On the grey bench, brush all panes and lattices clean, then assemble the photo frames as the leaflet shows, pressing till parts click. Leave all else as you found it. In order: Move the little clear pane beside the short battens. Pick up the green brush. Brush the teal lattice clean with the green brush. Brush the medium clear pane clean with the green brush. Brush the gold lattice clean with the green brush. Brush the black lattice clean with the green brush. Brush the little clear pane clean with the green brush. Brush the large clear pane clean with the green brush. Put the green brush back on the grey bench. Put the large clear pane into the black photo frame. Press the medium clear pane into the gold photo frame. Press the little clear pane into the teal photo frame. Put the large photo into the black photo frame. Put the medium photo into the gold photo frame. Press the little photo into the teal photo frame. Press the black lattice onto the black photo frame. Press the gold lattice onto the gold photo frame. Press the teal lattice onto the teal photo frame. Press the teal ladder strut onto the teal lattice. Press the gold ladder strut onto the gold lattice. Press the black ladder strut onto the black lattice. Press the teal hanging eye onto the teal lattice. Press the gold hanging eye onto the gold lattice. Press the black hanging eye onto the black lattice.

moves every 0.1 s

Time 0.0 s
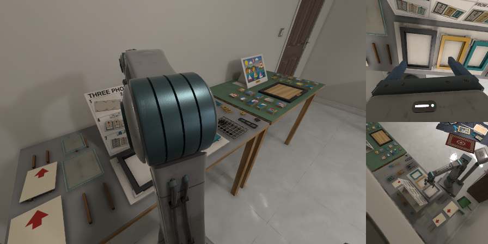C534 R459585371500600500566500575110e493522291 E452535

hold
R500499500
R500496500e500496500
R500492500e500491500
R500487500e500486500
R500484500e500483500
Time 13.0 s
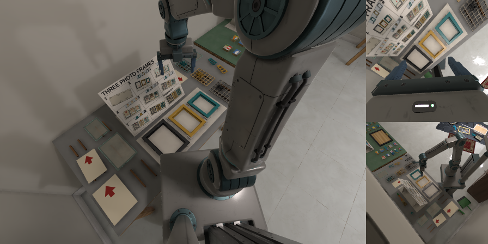C561 R491610369500600500599500513110e525516297 E494562

B507499428
B506499433
B505499439
B505499445
B505499452
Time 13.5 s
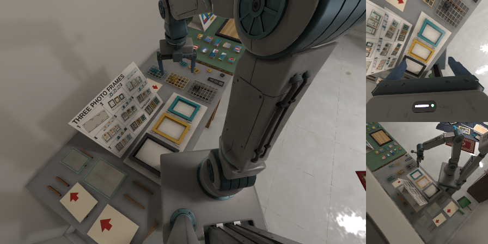C561 R491610369500600500599500513110e526516298 E494562

B504499460
R499500500 B503499469
B502499477
B501499485
R499500500
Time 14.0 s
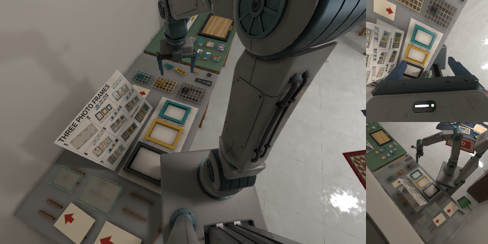C561 R490610369500600500599500513110e525516297 E494562

B507499498
B520499500
B536500502
B549500507
B557500507
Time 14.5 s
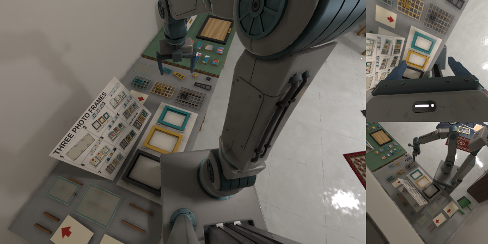C561 R490610370500600500599500513110e525516297 E494562

R500500500 B560500504
B559501504
B552501504
B540501504
B525501502
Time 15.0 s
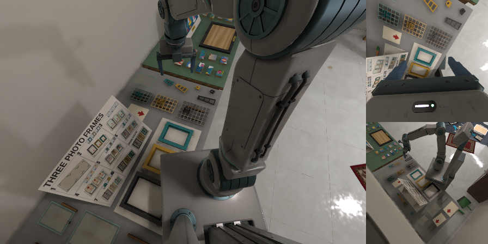C561 R490611369500600500599500513110e525516296 E494562

B510501503
B503501506
B503501513
B507501523
R499501502 B511501533
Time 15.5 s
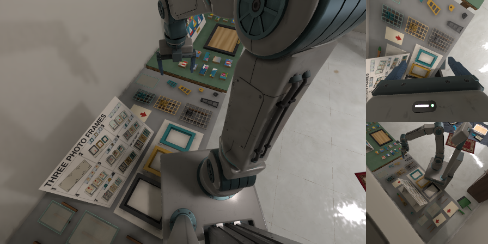C561 R490610369500600500599500513110e525516297 E494562

R499500500 B514501543
B516501551
B519502559
R499500500 B521502566
R499500500 B523502572
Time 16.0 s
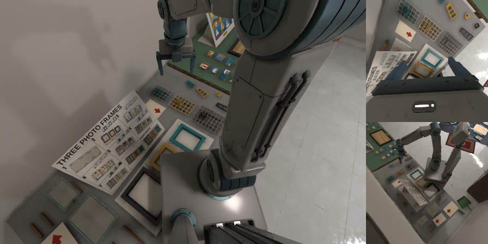C561 R490610369500600500599500513110e525516297 E494562

B524502575
B526502580
B527503583
B528503585
B527503585
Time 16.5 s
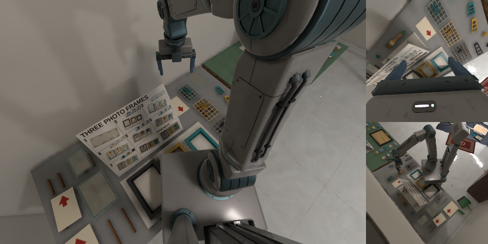C561 R490610369500600500599500513110e525516297 E494562

B527503583
B526503582
B526503579
B525502575
B523502571
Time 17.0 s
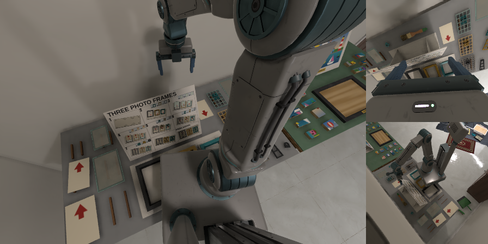C561 R490610369500600500599500513110e525516297 E494562

B521502566
B519502561
B517502553
B514501544
B511501535
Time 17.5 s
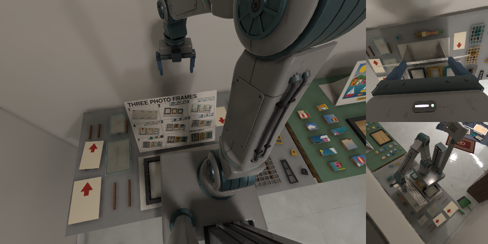C561 R490610369500600500599500513110e524516298 E494562

R501500500 B508501527
B505501519
R501500500
hold
hold
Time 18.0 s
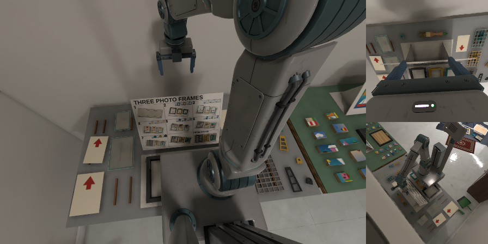C561 R490610369500600500599500513110e525516297 E494562

hold
hold
R474502501500500500496 B500500500
R447506501
R432514501
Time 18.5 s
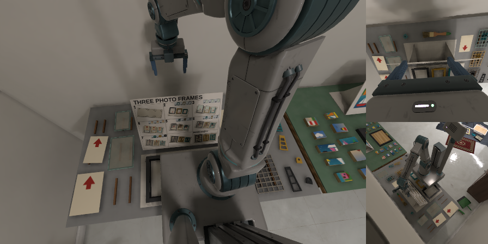C561 R483611370500600500599500513106e521517302 E494562

R435521501500499500500
R441527501
R443533501
R445540501
R448544501
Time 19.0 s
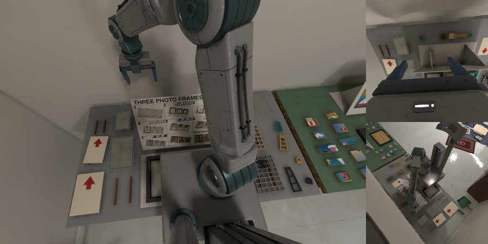C561 R449626370501600499599499513106e507527318 E494562

R452547501
R454549501
R457551501
R459552501
R462554501501499501500
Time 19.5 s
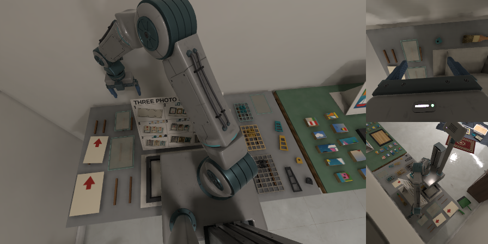C561 R426651370501600499599499513106e487544330 E494562

R463555501
R465556502
R466555502
R470552501
R475545501
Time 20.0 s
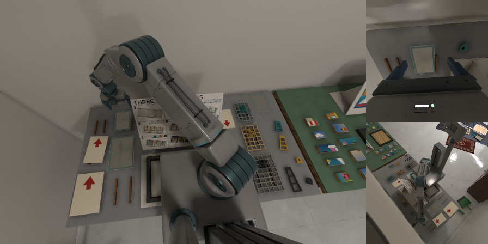C561 R408680370500600499599500514106e469568336 E494562

R485528501
hold
hold
R501499501500499500500
hold
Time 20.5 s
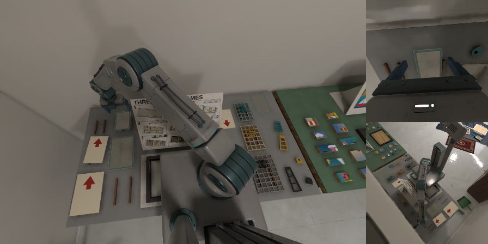C561 R404687370500600500599500514106e465575336 E494562

hold
hold
hold
hold
R503512498500501500500
R505523496
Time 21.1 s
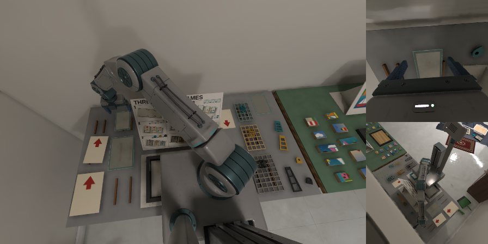C561 R404690370500600500599500514106e465576336 E494562

R505526496
R502519499
R501511500
hold
hold
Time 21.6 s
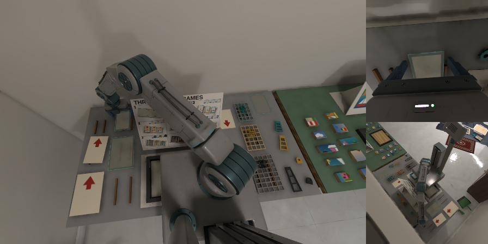C561 R405697369500600500599500514106e464581337 E494562

R500499500500500500460
R500499500500500500460
R500500500500500500460
R500500500500500500490
R500498500500500500490
R500489500500500500490
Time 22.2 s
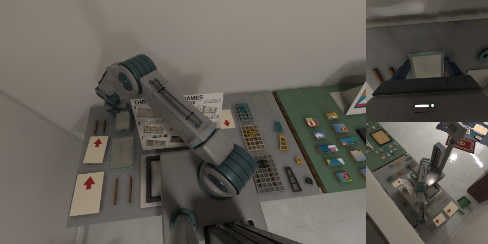C561 R405696369500600500599500514089e464581337 E494562

R500479500
R501472500e508482500
R501473500
R500483501
hold
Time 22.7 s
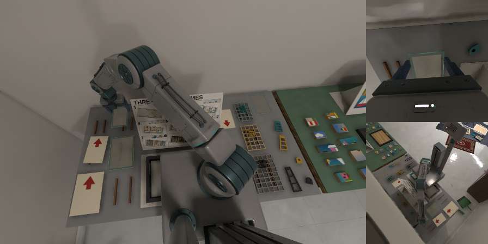C561 R405685369500600500599500514089e466573336 E494562

R500500500
hold
R501499496
R503496476
R506493453
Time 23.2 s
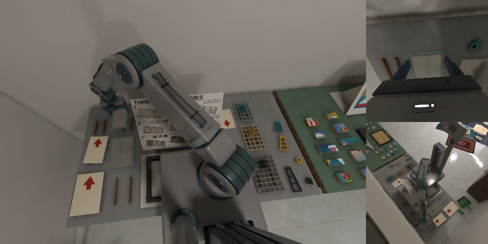C561 R406685363500600500599500514089e467571334 E494562

R507492440
R506493438500501500500
R505496439
R504497439
R505499438
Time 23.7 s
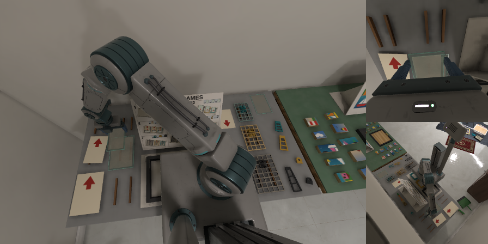C561 R409682331500600500599500513089e464557319 E494562

R505501439500500500500
R506504439
R507505439e491492467
R510507439
R512508441
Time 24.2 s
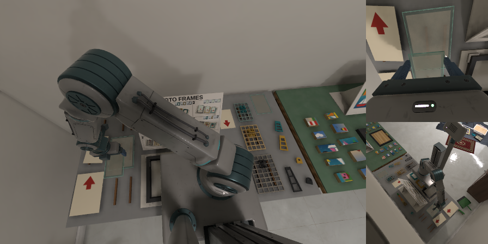C561 R413685300500600501599500513089e459551301 E494562

R515510442
R516511445
R517512452
R515512462
R510514476
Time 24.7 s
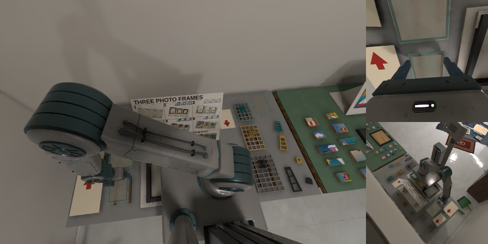C561 R421690277500600501599500513089e455551282 E494562

R506517488500501500500
R502516496
R500512499
R500506500
R501502500500500500517
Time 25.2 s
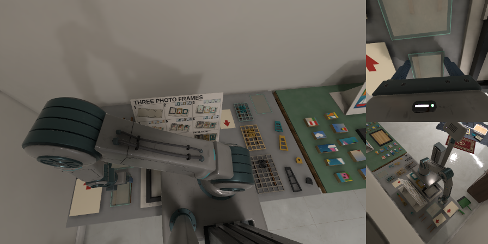C561 R422697274500600501599499512089e452555278 E494562

hold
hold
hold
R500498501
R500488500
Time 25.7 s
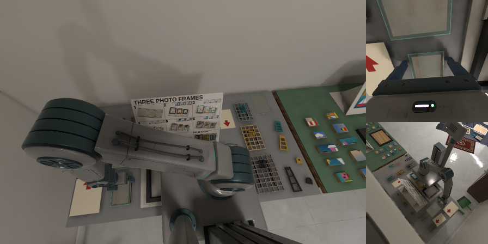C561 R422697274500600501599500512106e452556278 E494562

R500476500
R500469500
R500471500
R500482500
hold
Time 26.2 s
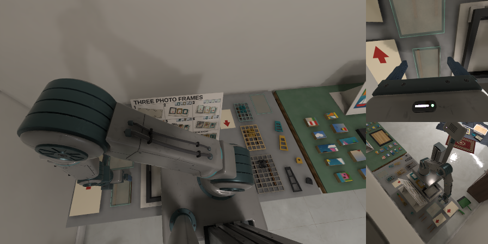C561 R422684274500600501599500512106e459546279 E494562

hold
hold
R506478512500496500460
R512455525500491500460e535467526
R516443533500489500460
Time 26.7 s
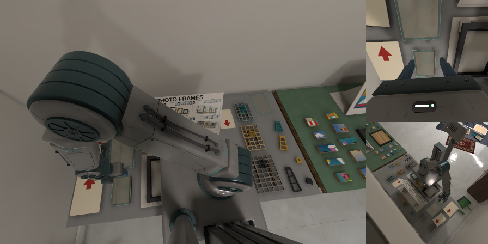C561 R425673280500600501598500520055e465540284 E494562

R517445533500489500474
R515447532500488500500
R516447534500488499500
R518448537500488499500
R519450538500487499500
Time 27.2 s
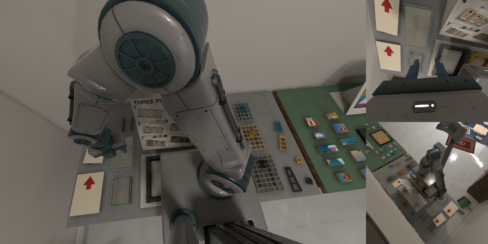C561 R433646298500600501591500540040e491524293 E494562

R520452539500486499500
R521453540500486499500
R522455542500485500500
R523458543500485500500
R526461545500484499500
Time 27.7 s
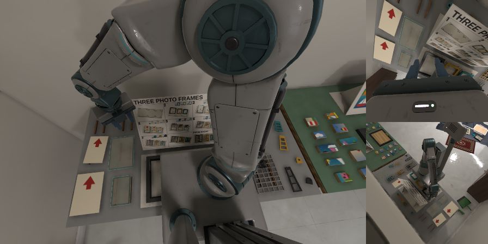C561 R444623319499600501578500563040e511516290 E494562

R528465547500483499500
R531470549500481499500
R533476550500481499500
R536483551500480499500
R539490550500479500500
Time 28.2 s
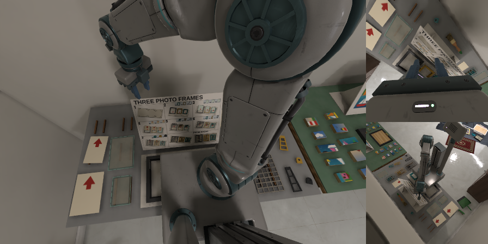C561 R461610345500600500552500585040e519515290 E494562

R542498548500479500500
R544506547501480499500
R545515544501480499500
R546521541500480499500
R547527537500482500500
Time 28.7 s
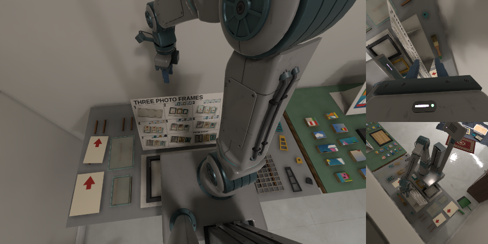C561 R484616368500600499519501598040e521516299 E494562

R546531533501483500500
R543533528501484500500
R539534523501486499500
R532534517500489499500
R523535512500492500500
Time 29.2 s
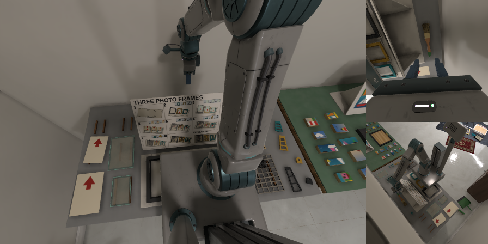C561 R503633380500600499495501600040e524521312 E494562

R513539507
R505544502
R501548500
R499548500
R500548500
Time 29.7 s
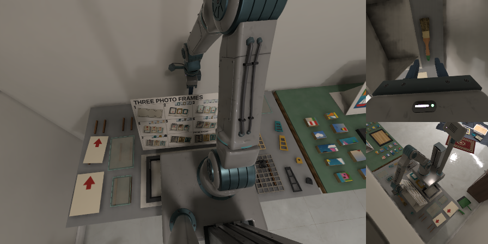C561 R505657382500600500493500600040e523529327 E494562

R500548500
R500548500
R500548500
R500548500501499500500
R501545499
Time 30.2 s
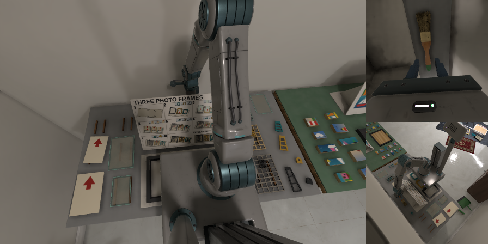C561 R505682382500600500492500600040e519543343 E494562

R500529499
hold
R500500500
hold
hold
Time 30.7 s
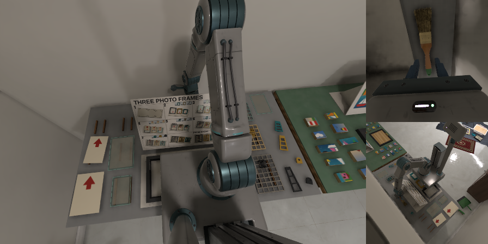C561 R505687382500600500492500600040e518548348 E494562

hold
hold
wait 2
R502510500
R504520500499500499500
R504524501
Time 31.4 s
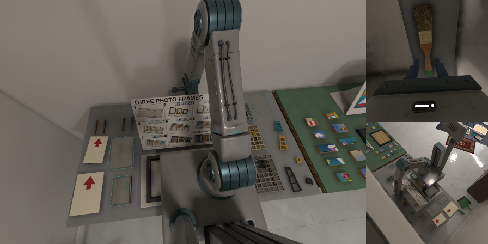C561 R506692382501600499492501600040e517551350 E494562

R502520501
R502516500
R501513500
R500508500
hold
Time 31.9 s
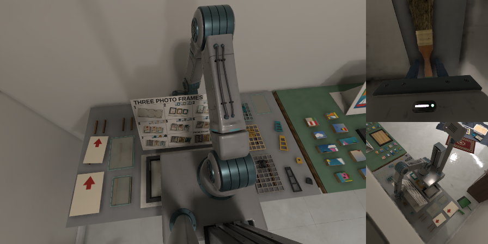C561 R507699382501600499492501600040e516557354 E494562

hold
R500500500500500500460
hold
hold
hold
R500498500
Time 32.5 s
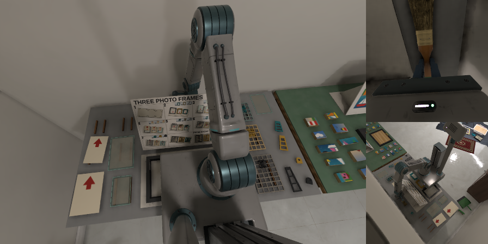C561 R507699382501600499492501600016e516557354 E494562

R500489500
R500478500
R501473500
R500474500
R500484500
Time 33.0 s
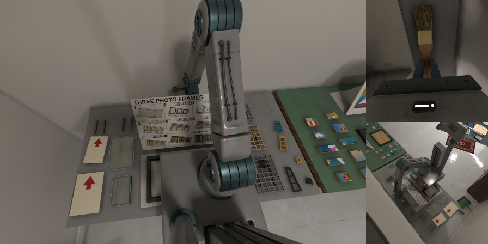C561 R507690382501600500492500600016e518550349 E494562

R500493500
hold
hold
R514500505e507501502
R528501510
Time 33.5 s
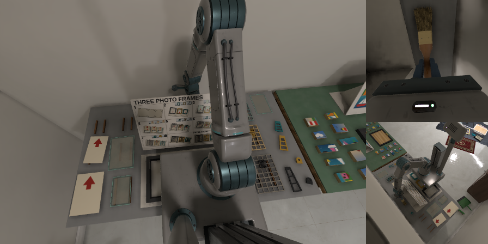C561 R509687383501600499492501600016e519548348 E494562

R538502511
R540504508
R540505505
R540505505
R539506505
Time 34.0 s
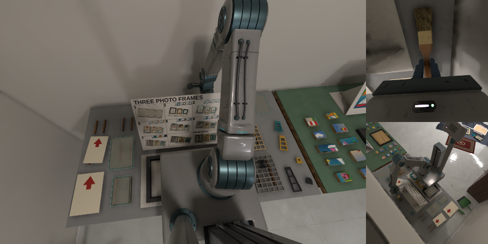C561 R527689386501600499492501600016e534551351 E494562

R535508504
R524514503
R512520501
R504519500
R500513500
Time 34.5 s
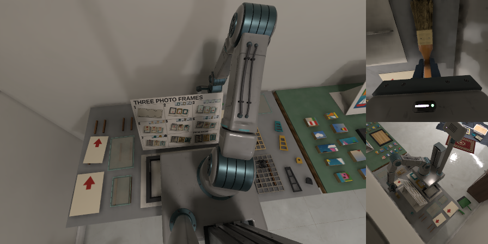C561 R539697388500600499492501600016e542557355 E494562

R499506500
R500502500500500500524
R500500500
hold
hold
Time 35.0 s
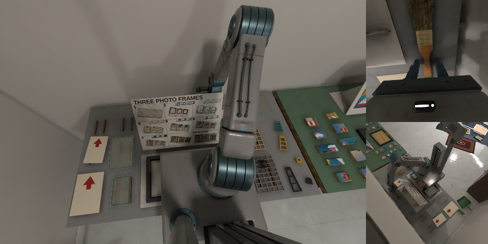C561 R539698388500600499492501600040e541558356 E494562

R500497500
R500485500
R500473500500502501516
R501472499500508504500
R504480499498516508500
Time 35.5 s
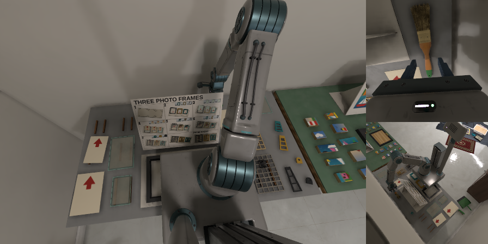C561 R539689388497600500500500600056e544552351 E494562

R506490499496525512500
R506497499495532515500
R504500498493535516500e541510493
R504500498491536517500e538513494
R502500498488535516500e534513494
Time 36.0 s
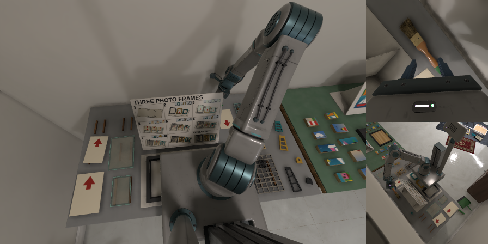C561 R542687387469595497552520583056e563554347 E494562

R501500498486535516500
R500500498484534515500
R499499499483533514500
R498499499481532513500
R497499499479531513500
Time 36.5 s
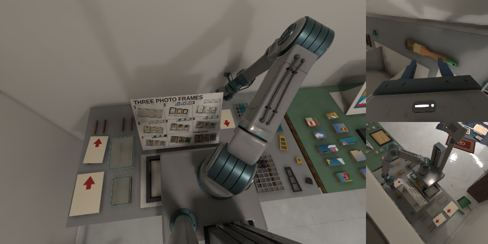C561 R541687387444583495578554530056e575561345 E494562

R495499499477530513500
R494499500476530512500
R492499500474529511500
R491499499473527510500
R490499500472526510500
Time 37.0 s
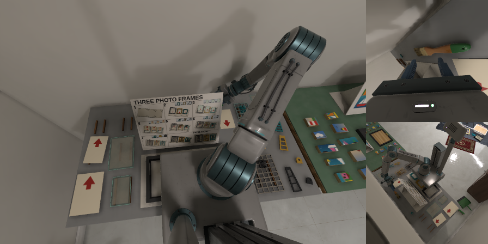C561 R537686387426567494564567462056e578568348 E494562

R489499500470525509500
R487499500469524508500
R485499500468523507500
R484499500468523506500
R483499501467522505500
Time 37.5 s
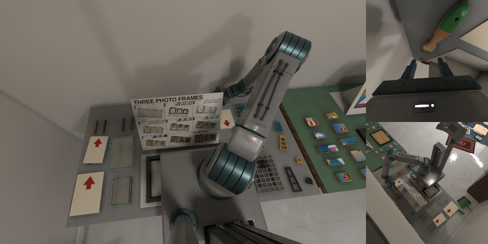C561 R530685387416553493529535411056e575574353 E494562

R482499501466521504500
R481500501468519503500
R488500501479512501500
R496500500
hold
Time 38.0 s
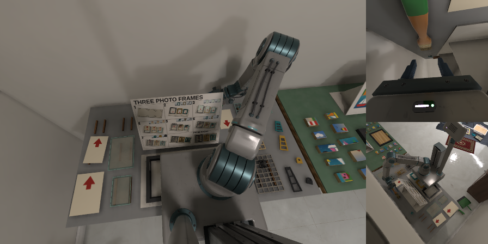C561 R524685387413548493508499400056e569577356 E494562

R500500500
hold
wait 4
R499510500
R499520501500499501500
R499523501
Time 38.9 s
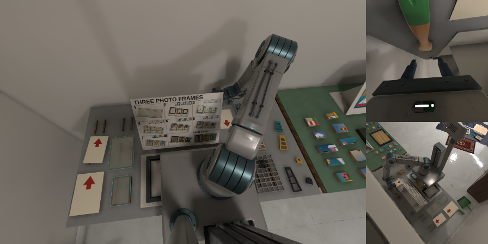C561 R524689387413548492508500400056e570580358 E494562

R500520501
R500516499
R500514499
R500508500
hold
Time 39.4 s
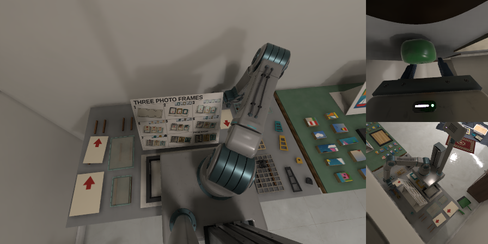C561 R524697387412547492509500400056e571588359 E494562

hold
R500501500500499500460
R500501500500499500460
R499501500500500499460
R499501500500500500490
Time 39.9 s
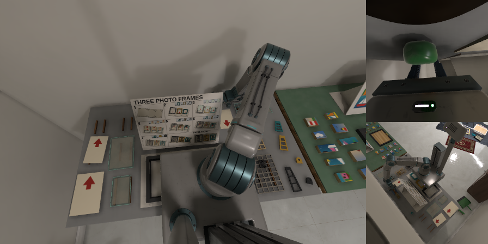C561 R524697387412547492509500400035e571588359 E494562

R499499500500500500490
R499490500499500500490
R499479500
R500472500500500500500
R501473500
